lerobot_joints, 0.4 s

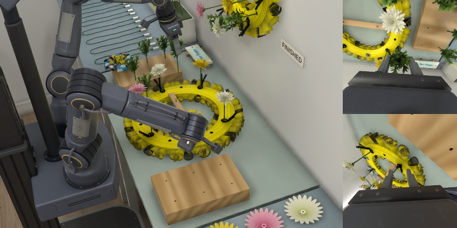R joints 40 11 15 106 23 63 -165, 409 -269 104, 19 64 -74, -73 -41 -54, 37. L joints -9 24 20 80 -30 81 34, 495 127 208, 14 1 -99, -4 100 0, 50. Torso joints 455. Base. Camera 59 -1425 1136, 19 77 -61, 94 -31 -10
{"right_j1.pos": 40.3, "right_j2.pos": 11.4, "right_j3.pos": 15.2, "right_j4.pos": 106.1, "right_j5.pos": 22.9, "right_j6.pos": 63.5, "right_j7.pos": -165.4, "right_grip.pos": 33, "left_j1.pos": -8.8, "left_j2.pos": 23.8, "left_j3.pos": 19.9, "left_j4.pos": 80.2, "left_j5.pos": -30.2, "left_j6.pos": 80.7, "left_j7.pos": 33.9, "left_grip.pos": 45, "t1.pos": 454.8, "forward.pos": 0.0, "left.pos": 0.0, "turn_left.pos": 0.0}

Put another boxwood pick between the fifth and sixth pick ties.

{"right_j1.pos": 40.3, "right_j2.pos": 11.4, "right_j3.pos": 15.2, "right_j4.pos": 106.1, "right_j5.pos": 22.9, "right_j6.pos": 63.5, "right_j7.pos": -165.4, "right_grip.pos": 33, "left_j1.pos": -10.3, "left_j2.pos": 25.5, "left_j3.pos": 21.0, "left_j4.pos": 81.8, "left_j5.pos": -30.6, "left_j6.pos": 78.4, "left_j7.pos": 32.4, "left_grip.pos": 40, "t1.pos": 454.8, "forward.pos": 0.0, "left.pos": 0.0, "turn_left.pos": 0.0}
